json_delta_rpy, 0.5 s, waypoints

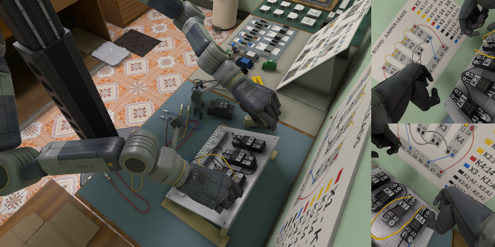R 672 -103 152, 26 18 -95, 93 22 30, 9, tips 17 29 106, 18 64 108, 6 43 74, -10 40 66, -22 39 59. L 681 109 185, 63 3 -78, -72 40 -56, 10, tips 18 -30 106, 18 -65 108, 6 -44 74, -10 -40 66, -21 -39 59. Base. Camera 746 -315 734, -37 46 -80, 82 58 -5

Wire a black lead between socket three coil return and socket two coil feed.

{"right": {"position": {"x": -39.7, "y": -51.9, "z": 91.0}, "rotation": {"roll": 0.0, "pitch": 0.0, "yaw": 0.1}, "thumb": {"thumb_x": -0.1, "thumb_y": 0.5, "thumb_z": 0.4}, "index": {"index_x": -0.4, "index_y": -0.2, "index_z": -0.2}, "middle": {"middle_x": -0.1, "middle_y": 0.1, "middle_z": -0.1}, "ring": {"ring_x": 0.0, "ring_y": 0.0, "ring_z": -0.2}, "little": {"little_x": 0.3, "little_y": 0.0, "little_z": -0.1}}, "left": {"position": {"x": 0.0, "y": -0.2, "z": 0.4}, "rotation": {"roll": 0.0, "pitch": -0.1, "yaw": 0.0}, "thumb": {"thumb_x": 0.1, "thumb_y": 0.2, "thumb_z": 0.5}, "index": {"index_x": -0.4, "index_y": -0.2, "index_z": -0.1}, "middle": {"middle_x": 0.0, "middle_y": -0.1, "middle_z": -0.6}, "ring": {"ring_x": -0.1, "ring_y": -0.1, "ring_z": -0.1}, "little": {"little_x": 0.6, "little_y": -0.2, "little_z": 0.4}}, "base": {"forward": -0.1, "left": 0.0, "turn_left": 0.0}}
